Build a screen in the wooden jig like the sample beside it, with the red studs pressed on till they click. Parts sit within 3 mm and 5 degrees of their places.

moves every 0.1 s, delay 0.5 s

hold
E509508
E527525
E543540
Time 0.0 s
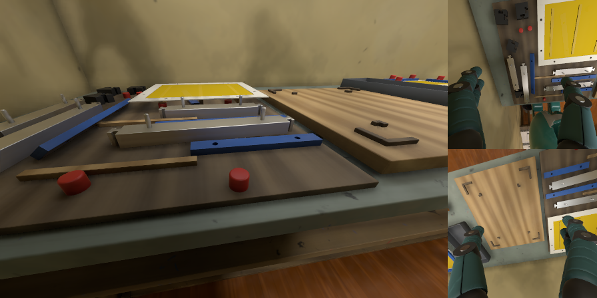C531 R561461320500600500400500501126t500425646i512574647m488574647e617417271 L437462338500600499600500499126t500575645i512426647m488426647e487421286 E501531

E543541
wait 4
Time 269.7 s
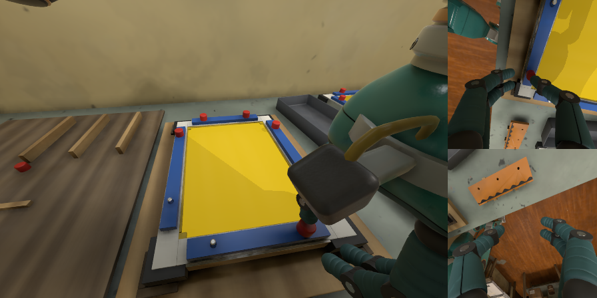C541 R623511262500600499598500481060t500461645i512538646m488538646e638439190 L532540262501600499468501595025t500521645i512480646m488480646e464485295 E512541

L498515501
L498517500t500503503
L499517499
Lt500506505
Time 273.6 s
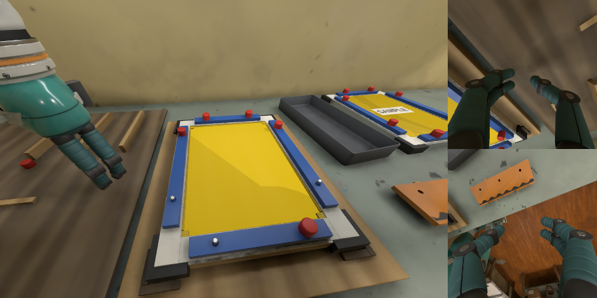C541 R623511262500600499598500481060t500461645i512538646m488538646e637439189 L455547288501600499413502550025t500522645i512480646m488480646e384474273 E512541

B486479573
B487480570
B488481563
B490484553
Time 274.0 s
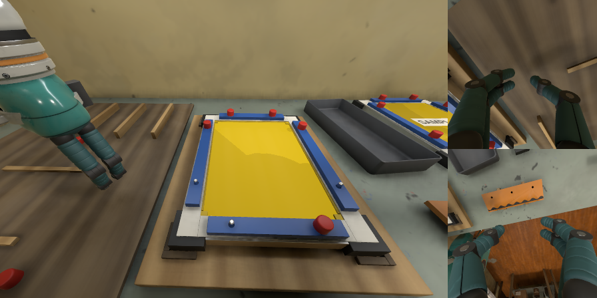C541 R623511262500600499598500481060t500461645i512538646m488538646e637439187 L455547288501600499413502550025t500522645i512480646m488480646e384474276 E512541

B492488541
B495493527
B498497513
hold
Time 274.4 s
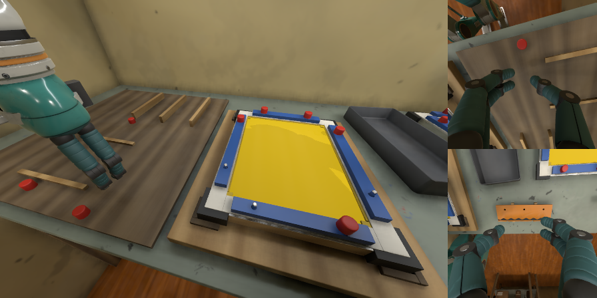C541 R623511262500600499598500481060t500461645i512538646m488538646e637439188 L455547288501600499413502550025t500522645i512480646m488480646e384474276 E512541

hold
hold
hold
L500505499
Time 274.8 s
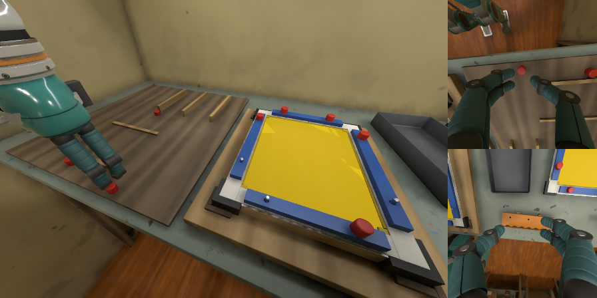C541 R623511262500600499598500481060t500461645i512538646m488538646e637439190 L455547288501600499413502550025t500522645i512480646m488480646e383474273 E512541

L500510499
L500513499
L500513500
L500512499500499500500
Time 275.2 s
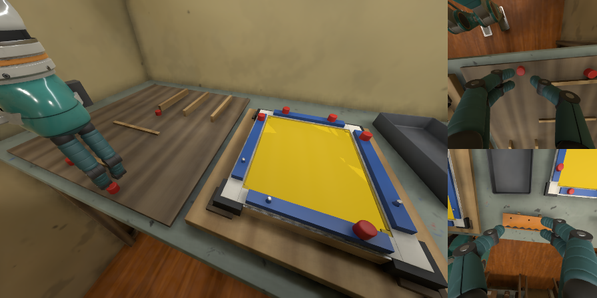C541 R623511262500600499598500481060t500461645i512538646m488538646e638439190 L455547288501600499413502550025t500522645i512480646m488480646e383474272 E512541

L500509499t500496500i500504500m500503500
L500506500t500490500m500509500
L500503501t500495500i500504500m500504500
Lt500495500i500504500m500504500
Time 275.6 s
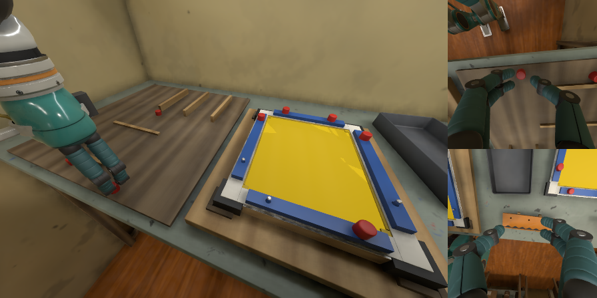C541 R623511262500600499598500481060t500461645i512538646m488538646e638439190 L455551288501600499413502550025t500522645i512480646m488480646e384476272 E512541

L500501500t500497500i500504500m500504500
Li500504500
Lt500496498i500503499m500502499
Lt500486494i500510496m500509496
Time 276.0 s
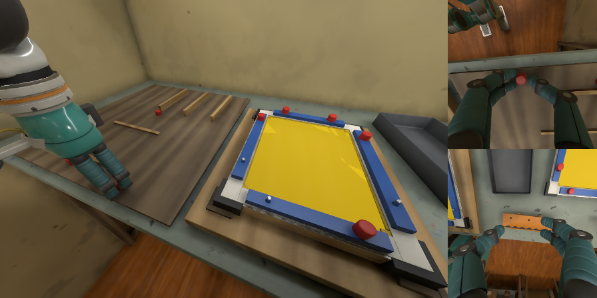C541 R623511262500600499598500481060t500461645i512538646m488538646e638439190 L455555287501600499413502549016t500516645i512483646m488484646e384479272 E512541

Lt500478489i500515493m500515493
L500499500t500482491i500513494m500513494
L502492499500501500500i500514494
L507483499t500485493m500512495
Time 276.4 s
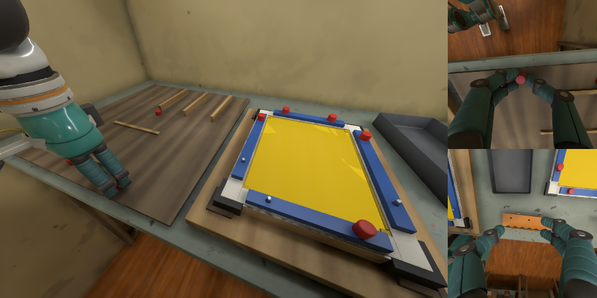C541 R623511262500600499598500481060t500461645i512538646m488538646e638439190 L455555288501600499413502549011t500514646i512486647m488487647e384479272 E512541

L522474497500503500500i500513495
L538470494500506500500
L551474491500509500500t500486493m500511496
L558482490500510500500
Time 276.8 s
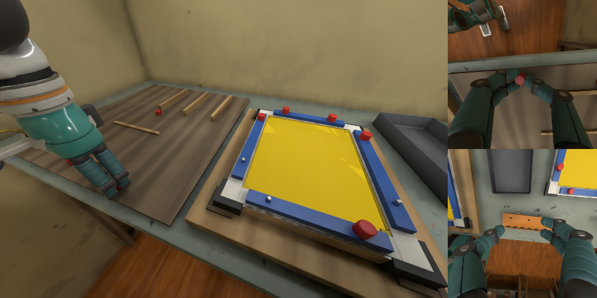C541 R623511262500600499598500481060t500461645i512538646m488538646e638439190 L455554287501600499413502549007t500511644i512487646m488488645e384479272 E512541

L561491490500510500500
L561497489500510500500t500486494
L561500489500510500500
L561500490500510499500
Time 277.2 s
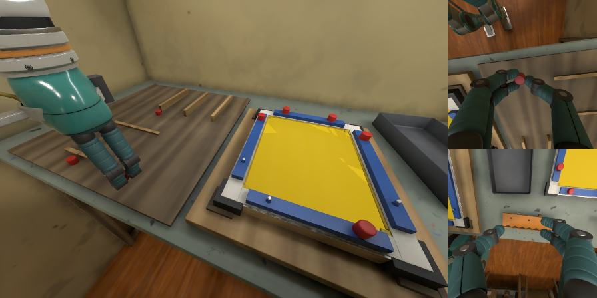C541 R623511262500600499598500481060t500461645i512538646m488538646e638439190 L467543286501600499416502555007t500511644i512487646m488488645e390478278 E512541

L557500490500509499500
L551500491500508500500t500487494i500511496m500510496
L539500493500506500500t500488494m500509496
L527500495500504499500
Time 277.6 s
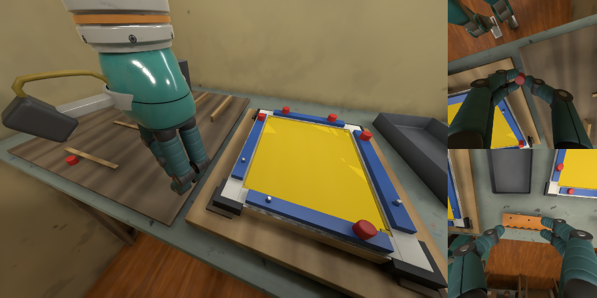C541 R623511262500600499598500481060t500461645i512538646m488538646e638439190 L493540281501600499425502567007t500511644i512487646m488488646e415484292 E512541

L514501497500503499500t500488495
L506501499
L502502500
L500503500
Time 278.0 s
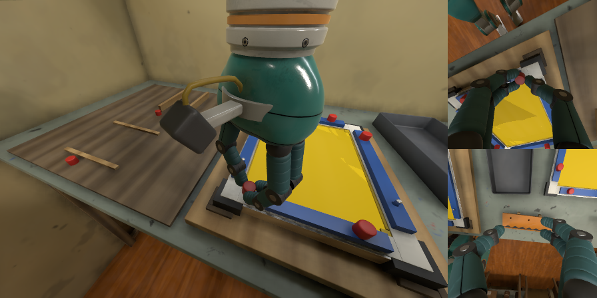C541 R623511262500600499598500481060t500461645i512538646m488538646e638439190 L516540277500600498435501576007t500511645i512487646m488488646e441487297 E512541

hold
hold
Li500510496m500508497
hold
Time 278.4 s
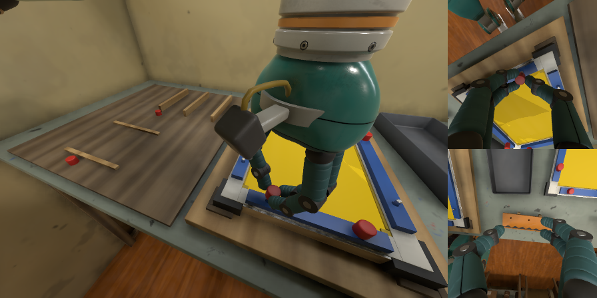C541 R623511262500600499598500481060t500461645i512538646m488538646e638439190 L522540276501600498437502578007t500512645i512487646m488489646e449487296 E512541

hold
Lt500488495
L499501500
L499503500
L499504500
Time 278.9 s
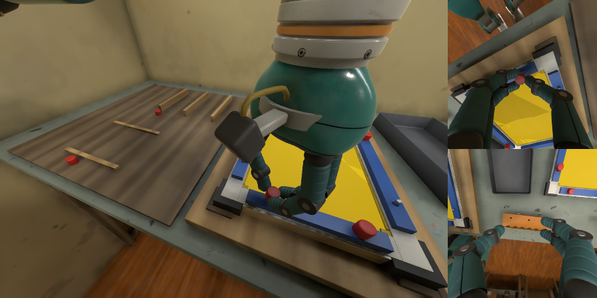C541 R623511262500600499598500481060t500461645i512538646m488538646e638439190 L522541276501600498437502578007t500512645i512487646m488488646e449487296 E512541

L500504500
L500503500
L500503500
hold
hold
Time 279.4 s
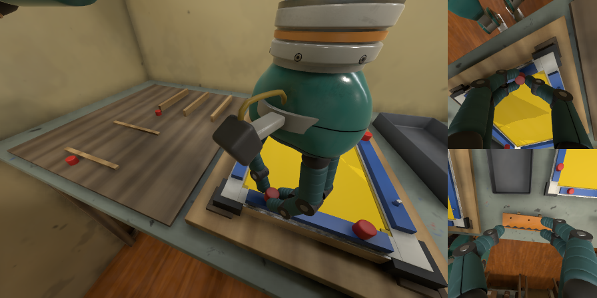C541 R623511262500600499598500481060t500461645i512538646m488538646e638439190 L521542276501600498437502578007t500512645i512487646m488488646e449487296 E512541

hold
L500500500t500492496i500507497m500506498
L500501500t500497499i500502499m500502499
L500502500t500501500i500499500m500499500
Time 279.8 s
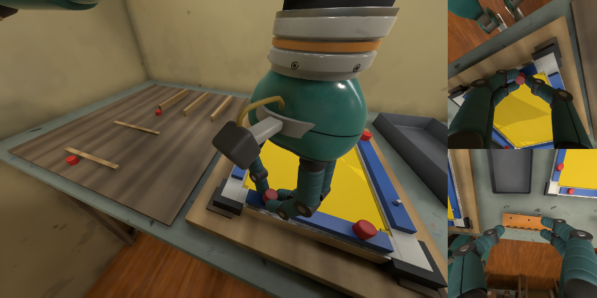C541 R623511262500600499598500481060t500461645i512538646m488538646e638439190 L521543276501600498437502578007t500512645i512487646m488488646e449488296 E512541

Lt500502500i500498500m500498500
L500497500t500503500i500497500m500497500
L501492499t500504500i500496500m500495500
L504490495t500507500i500494500m500493500
L507491491501500501500i500496500
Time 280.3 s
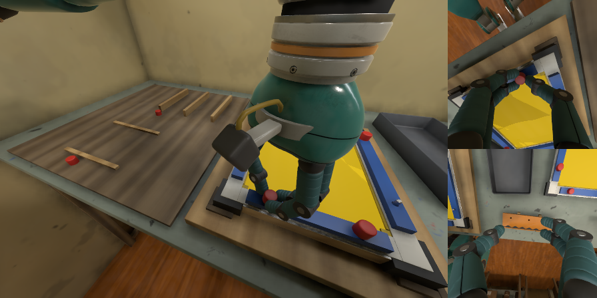C541 R623511262500600499598500481060t500461645i512538646m488538646e638439190 L521543276501600498437502578008t500512645i512487646m488488646e449488296 E512541

L508495488m500497501
L508499488
L505501493
L502503498
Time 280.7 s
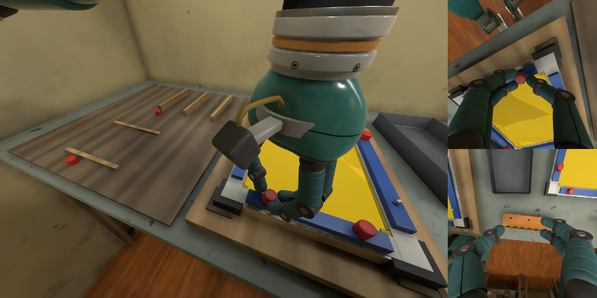C541 R623511262500600499598500481060t500461645i512538646m488538646e638439190 L521542276501600498437502578015t500516645i512484646m488485646e449488296 E512541

L500505500
L500507500
L499510500500500500500
L499513500
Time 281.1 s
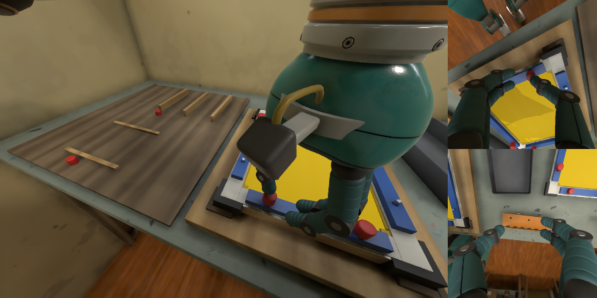C541 R623511262500600499598500481060t500461645i512538646m488538646e638439190 L525540272500600499437501578025t500521645i512480646m488480647e454487296 E512541

L499516500t500502502
L499517500
Lt500504504
L500517499t500505505
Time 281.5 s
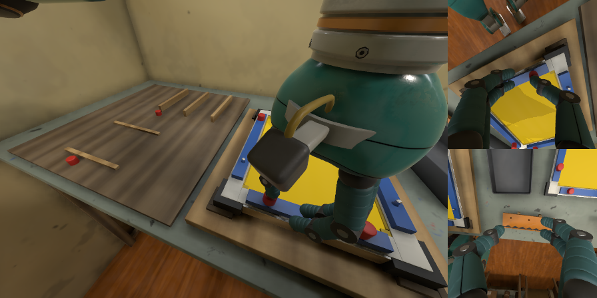C541 R623511262500600499598500481060t500461645i512538646m488538646e638439190 L525540271500600500437500578024t500521644i512480646m488480647e455487296 E512541

Lt500506506
Lt500507506
L501516498t500509506
L501510498t500510506
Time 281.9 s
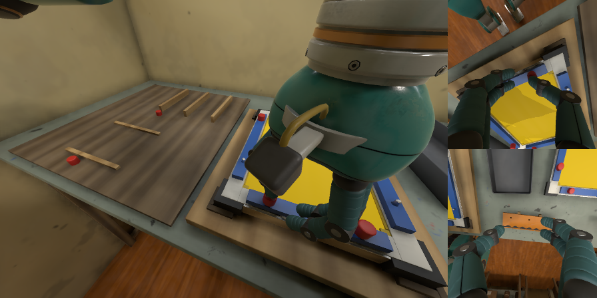C541 R623511262500600499598500481060t500461645i512538646m488538646e638439190 L525541272500600502437498578022t500518642i512480646m488480647e455487296 E512541

L499504499t500510506
L492498502t500510505
L481494506498498499500
L464495512499496499500
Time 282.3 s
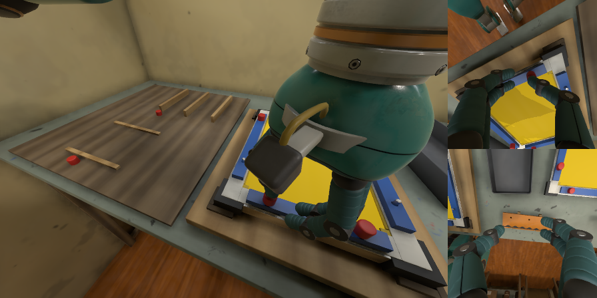C541 R623511262500600499598500481060t500461645i512538646m488538646e638439191 L525541272499600502437498578021t500517643i512480646m488480647e455487296 E512541

L451497516499495499500t500497498
L443500519499495499500t500494497
L440500520499495500500t500494497
L440501520499494500500t500497498
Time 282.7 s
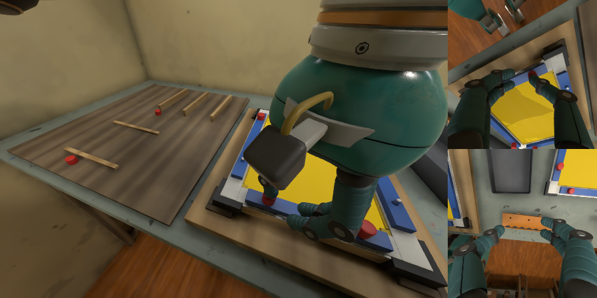C541 R622511262500600499598500481060t500461645i512538646m488538646e637439190 L524540272500600501437499578025t500521647i512480646m488480647e454487296 E512541

L439501520500494500500
L439501519500494500500
L439501519499494501500
L439501520499494501500
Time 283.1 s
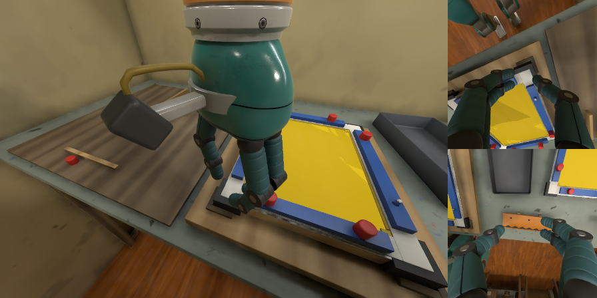C541 R623511262500600500598500481060t500461645i512538646m488538646e638439190 L505538278501600500432501573028t500524648i512480646m488480647e432485296 E512541

L439500521500495500500
L439500520500495500500
L439501520500494500500e466469462
L441506519500494500500
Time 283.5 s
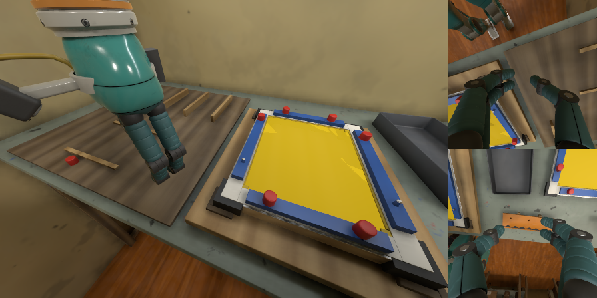C541 R623511262500600500598500481060t500461645i512538646m488538646e638439190 L479538286502600500426501567025t500521646i512480646m488480647e403480287 E512541

L445510518500495500500
L455515515500496501500
L466517511500497501500
L479516507500498500500
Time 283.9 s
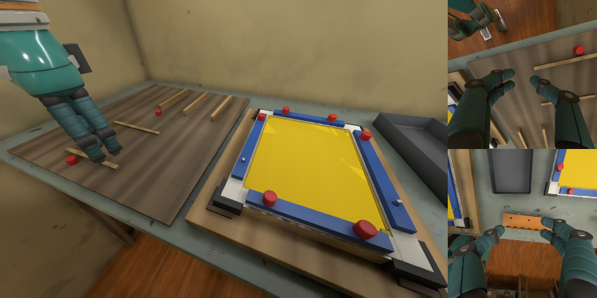C541 R623511262500600500598500481060t500461645i512538646m488538646e638439190 L452538295501600499421502561025t500521646i512480646m488480647e382469271 E512541

L490511503
L497506501
hold
hold
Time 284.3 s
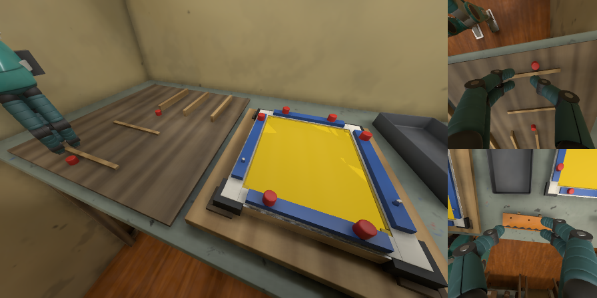C541 R623511262500600499598500481060t500461645i512538646m488538646e638439190 L429542303502600499417502555025t500521646i512480646m488480647e373460259 E512541

hold
L501505500
L501511500
L500514500
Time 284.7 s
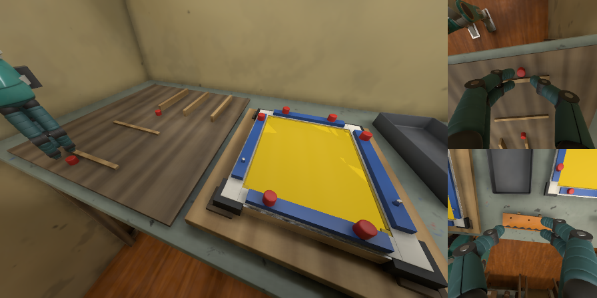C541 R623511262500600499598500481060t500461645i512538646m488538646e638439190 L423547304502600499416502554025t500521646i512480646m488480647e372460257 E512541

L500514500
L500512500
L500509500t500495500i500503501m500505500
L500506500500499501500t500494500i500509501
L500504499t500494500i500504501m500506500
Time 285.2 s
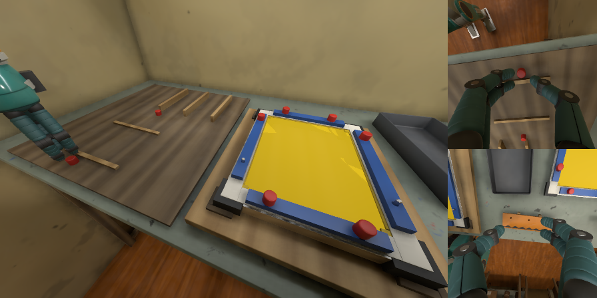C541 R623511262500600499598500481060t500461645i512538646m488538646e638439190 L424549304502600499416502554025t500521646i512480646m488480647e372462258 E512541

L500502500500500500500t500494500i500506500m500506500
Lt500494498i500505498m500505498
Lt500485493i500512495m500511495
L501502499t500479490i500516493m500516493
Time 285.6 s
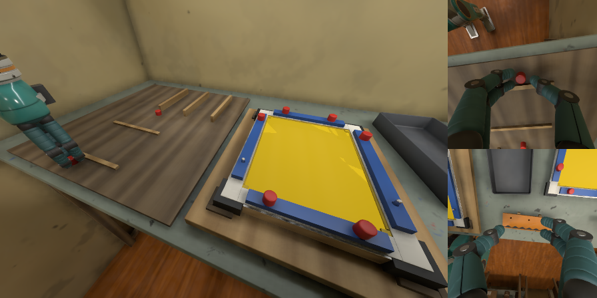C541 R623511262500600499598500481060t500461645i512538646m488538646e638439190 L423554305502600499416502554023t500520646i512480646m488481647e373465258 E512541

Lt500483492i500513495m500513495
Lt500485493
L500499500t500486494m500511496
L501493500t500487494i500511496
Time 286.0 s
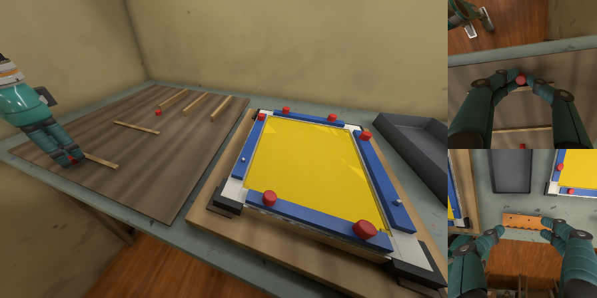C541 R623511262500600499598500481060t500461645i512538646m488538646e638439190 L423555305501600500415501553011t500514646i512486647m488487647e373465259 E512541

L505484500500501500500
L516474498500504500500t500489495i500510496m500509496
L530468497500507500500
L545473496500509500500
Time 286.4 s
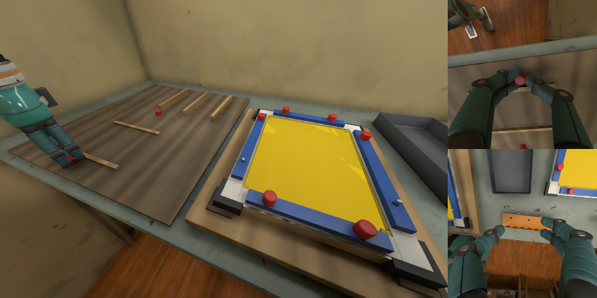C541 R623511262500600499598500481060t500461645i512538646m488538646e638439190 L423555304501600499415501553007t500512644i512488646m488488646e373466259 E512541

L556482495500512500500e522513532
L561491494500513500500
L562497494500513500500
L562500494500513500500
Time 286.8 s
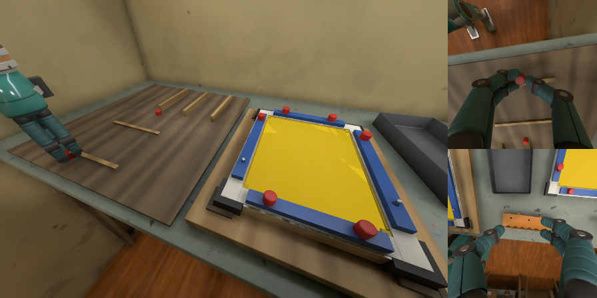C541 R623511262500600499598500481060t500461645i512538646m488538646e638439190 L427549304501600499417501555007t500512645i512488646m488488646e373463259 E512541

L561500493500513500500
L561500493500513500500
L562500494500514499500
L562501494500514499500
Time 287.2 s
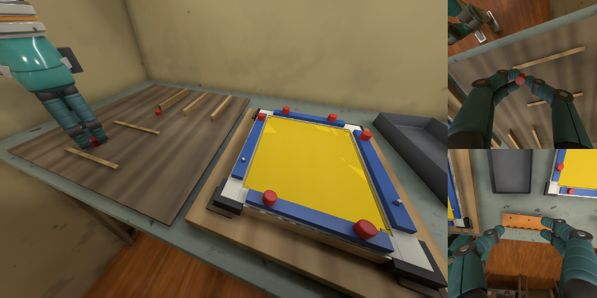C541 R623511262500600499598500481060t500461645i512538646m488538646e638439190 L449540302501600499427501568007t500512645i512488646m488488646e382468271 E512541

L561500494500513500500
L557500494500512500500
L551500494500511500500
L539501495500508499500
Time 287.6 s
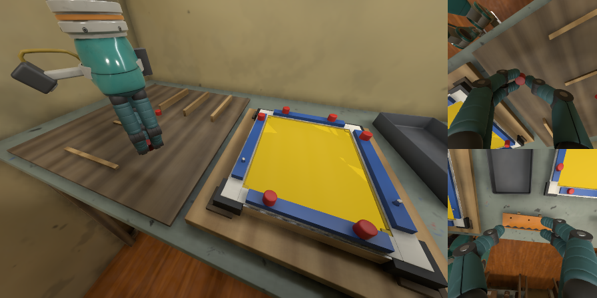C541 R623511262500600499598500481060t500461645i512538646m488538646e638439190 L475540299501600499441501581007t500512645i512488646m488488646e402478287 E512541

L527500497500506499500
L514501499
L506501500
L502502500
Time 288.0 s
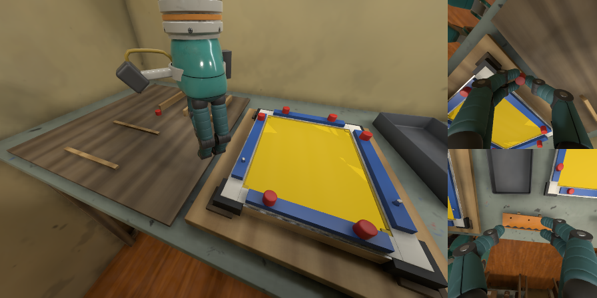C541 R623511262500600499598500481060t500461645i512538646m488538646e638439190 L501540297501600499458501591007t500512645i512488646m488488646e426482296 E512541

L500502500
L499502500
hold
hold
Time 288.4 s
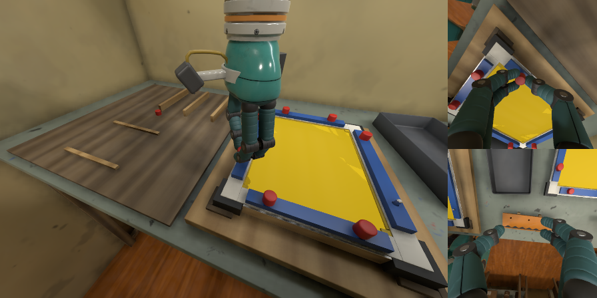C541 R622511262500600499598500481060t500461645i512538646m488538646e638439190 L514540295501600498467502594007t500512645i512488646m488488646e439483298 E512541

hold
L500501500
L500502500501501501500
L500503500
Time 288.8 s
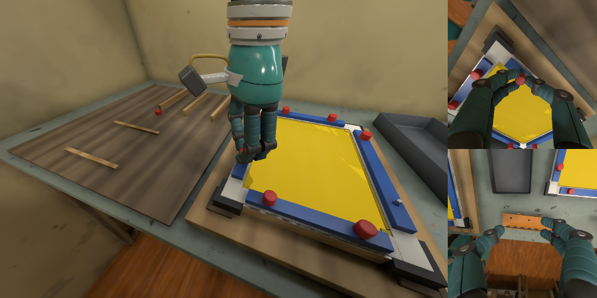C541 R623511262500600499598500481060t500461645i512538646m488538646e638439190 L514541295501600499467502594007t500512645i512488646m488488646e439483298 E512541

L500503500500500500500
L500504500
L500504500
hold
hold
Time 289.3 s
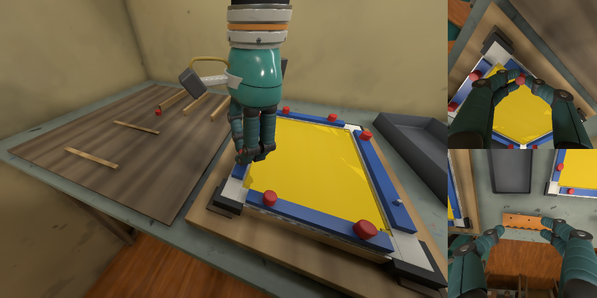C541 R623511262500600499598500481060t500461645i512538646m488538646e638439190 L514542295500600499468501595007t500512645i512488646m488488646e439483298 E512541

hold
Lt500494498i500506498m500505499
Lt500501500i500501500m500501500
Lt500501500i500498500m500499500
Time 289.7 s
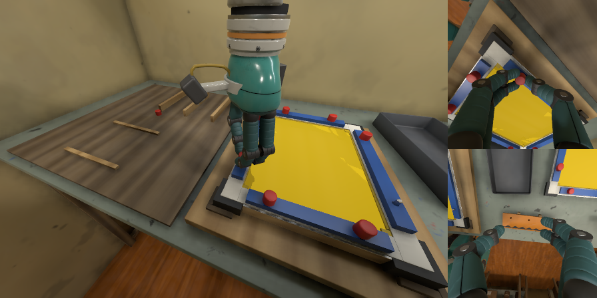C541 R623511262500600499598500481060t500461645i512538646m488538646e638439190 L514543295501600499467501595007t500512645i512488646m488488646e439484297 E512541

Lt500502500i500497500m500497500
Lt500503500i500496500m500496500
Lt500506500i500494500m500494500
L500501500m500494500
Lt500504500m500496500
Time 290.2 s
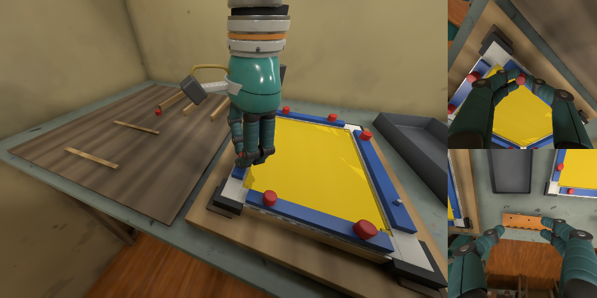C541 R623511262500600499598500481060t500461645i512538646m488538646e638439190 L514543295501600499467501595010t500514645i512487647m488487646e439484297 E512541

hold
hold
hold
hold
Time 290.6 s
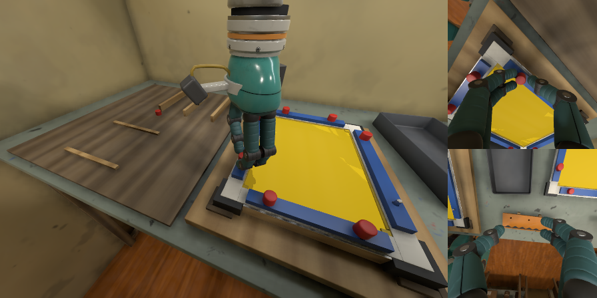C541 R623511262500600499598500481060t500461645i512538646m488538646e638439190 L514543295501600499467501595019t500518645i512482647m488483646e439484297 E512541

L500498500
L500494500
L501491498
L503491492
L504494488
L505497486501500501500e507496501
L504500488
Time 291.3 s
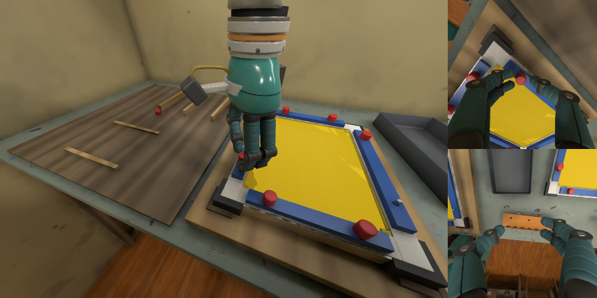C541 R623511262500600499598500481060t500461645i512538646m488538646e638439190 L514543295501600499467501595024t500521645i512480647m488480646e439484297 E512541

L502502494
L500504498
L499506500
L499509500
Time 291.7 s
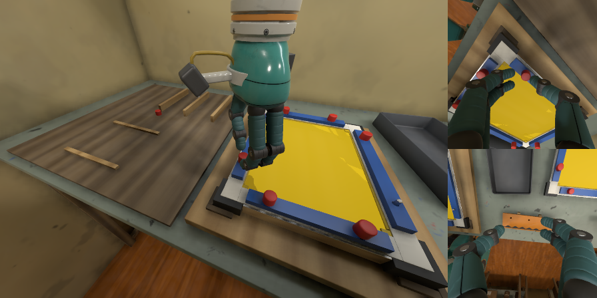C541 R623511262500600499598500481060t500461645i512538646m488538646e638439190 L515540293501600499467501595024t500521645i512480647m488480646e441483298 E512541

L499512500t500502501
L499515500
L499517500t500504503
L498518499
